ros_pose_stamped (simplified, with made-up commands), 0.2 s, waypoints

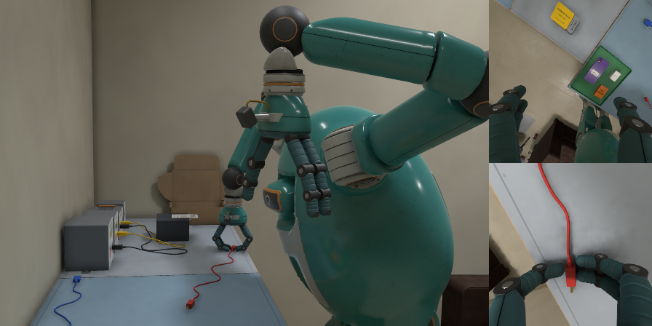R 198 -477 759, 0 -1 -100, 94 -33 0, 16, tips 0 -17 130, 12 15 131, -12 16 130. L 265 471 1092, 0 0 -100, 50 -87 0, 126, tips 0 75 145, 12 -74 147, -12 -74 147. Base. Camera 447 1248 1224, -16 -98 -10, -99 16 1
right_pose: {position: {x: 0.1977, y: -0.4767, z: 0.7595}, orientation: {x: 0.815, y: 0.580, z: -0.003, w: 0.001}}
right_gripper: {position: 0.0155}
right_thumb: {thumb_x: 0.0000, thumb_y: -0.0170, thumb_z: 0.1295}
right_index: {index_x: 0.0115, index_y: 0.0154, index_z: 0.1306}
right_middle: {middle_x: -0.0115, middle_y: 0.0159, middle_z: 0.1304}
left_pose: {position: {x: 0.2654, y: 0.4715, z: 1.0916}, orientation: {x: 0.966, y: 0.259, z: 0.002, w: 0.002}}
left_gripper: {position: 0.1261}
left_thumb: {thumb_x: 0.0000, thumb_y: 0.0751, thumb_z: 0.1455}
left_index: {index_x: 0.0115, index_y: -0.0740, index_z: 0.1466}
left_middle: {middle_x: -0.0115, middle_y: -0.0740, middle_z: 0.1466}
base: {forward: 0.0000, left: 0.0000, turn_left: 0.000}

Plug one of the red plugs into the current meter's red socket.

right_pose: {position: {x: 0.1977, y: -0.4765, z: 0.7595}, orientation: {x: 0.816, y: 0.579, z: -0.003, w: 0.001}}
right_gripper: {position: 0.0092}
right_thumb: {thumb_x: 0.0000, thumb_y: -0.0145, thumb_z: 0.1295}
right_index: {index_x: 0.0115, index_y: 0.0104, index_z: 0.1306}
right_middle: {middle_x: -0.0115, middle_y: 0.0108, middle_z: 0.1304}
left_pose: {position: {x: 0.2656, y: 0.4716, z: 1.0916}, orientation: {x: 0.966, y: 0.259, z: 0.002, w: 0.002}}
base: {forward: 0.0001, left: 0.0000, turn_left: 0.000}
